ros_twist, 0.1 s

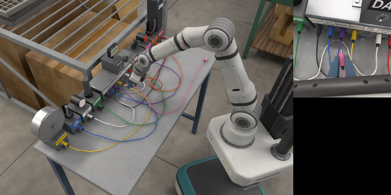R 481 -399 926, 35 -23 -91, -56 -83 0, 12. Base. Camera 711 588 1956, -21 -63 -75, -95 31 0

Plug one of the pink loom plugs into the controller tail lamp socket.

twist: {linear: {x: -0.061, y: -0.149, z: -0.051}, angular: {x: -0.01, y: 0.00, z: -0.54}}
gripper: {position: 0.000}
cmd_vel: {linear: {x: 0.000, y: 0.000}, angular: {z: 0.00}}
